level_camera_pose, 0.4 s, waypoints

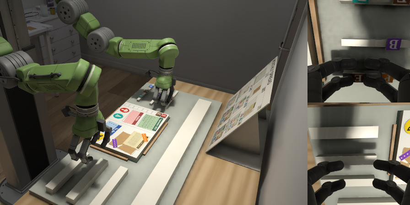R -160 553 584, 0 100 0, 43 0 90, 47, tips 18 -31 131, 18 32 131, -18 32 130, -18 -31 131. L 71 628 1000, -1 100 0, 43 0 90, 10, tips 19 16 129, 18 -11 128, -18 -16 131, -18 16 131. Base. Camera 657, 2 53 85, 100 -5 0
R460638396500600500543500590047t500500500i500500500m500500500r500500500 L518657500499600500543500590010t500500500i500500500m500500500r500500500 B500500500

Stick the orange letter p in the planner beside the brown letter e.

Rt500500499 L518658500499600500543500590012t500501500i500497502m500502498r500497498
